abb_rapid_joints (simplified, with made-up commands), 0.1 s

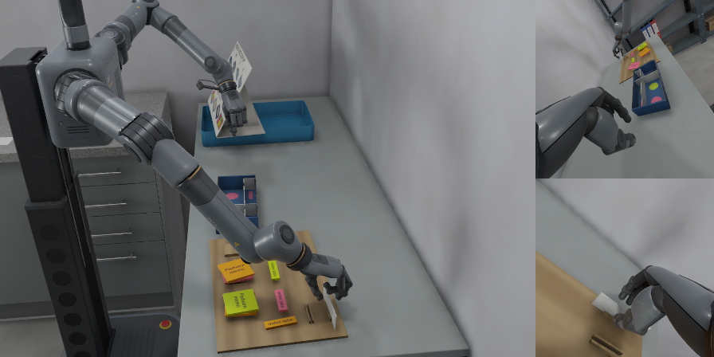R joints 69 67 -127 59 56 14 66, 661 -529 59, 12 0 -99, 99 6 12, 26, tips 17 25 123, 25 68 125, 6 68 125, -13 40 67. L joints 85 96 -106 126 126 -27 -51, 464 232 171, 4 -8 -100, -38 92 -8, 10, tips 17 -28 124, 25 -65 125, 6 -44 75, -13 -40 67. Torso joints 770. Base. Camera 454 -1511 909, 6 88 -47, 100 -9 -3
T_ROB_R: MoveAbsJ [68.7,66.5,-126.8,58.5,55.6,13.7,66.0], v10, fine, tool0;
T_ROB_R: g_MoveTo 26.0;
T_ROB_R: Set_thumb [17.1,25.3,123.5];
T_ROB_R: Set_index [25.4,67.8,124.6];
T_ROB_R: Set_middle [5.6,67.8,124.6];
T_ROB_R: Set_ring [-13.1,40.0,66.5];
T_ROB_L: MoveAbsJ [85.4,96.1,-105.7,125.7,125.8,-26.8,-51.0], v10, fine, tool0;
T_ROB_L: g_MoveTo 9.5;
T_ROB_L: Set_thumb [17.0,-28.0,123.7];
T_ROB_L: Set_index [25.1,-64.5,124.7];
T_ROB_L: Set_middle [5.6,-43.6,75.3];
T_ROB_L: Set_ring [-13.1,-39.8,66.8];
Set_torso [770.1];
Set_base [0.0,0.0,0.0];

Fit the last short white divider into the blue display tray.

T_ROB_R: MoveAbsJ [66.1,64.8,-125.1,56.0,56.4,14.0,64.9], v150, fine, tool0;
T_ROB_R: g_MoveTo 25.9;
T_ROB_R: Set_thumb [17.2,25.2,123.4];
T_ROB_R: Set_index [24.9,67.9,124.6];
T_ROB_R: Set_middle [5.6,67.9,124.6];
T_ROB_R: Set_ring [-13.2,40.0,66.7];
T_ROB_L: MoveAbsJ [85.4,96.2,-105.7,125.7,125.9,-26.8,-51.0], v10, fine, tool0;
T_ROB_L: g_MoveTo 9.9;
T_ROB_L: Set_thumb [17.1,-28.2,123.7];
T_ROB_L: Set_index [25.3,-64.1,124.9];
T_ROB_L: Set_middle [5.6,-44.0,75.8];
T_ROB_L: Set_ring [-13.3,-40.6,66.6];
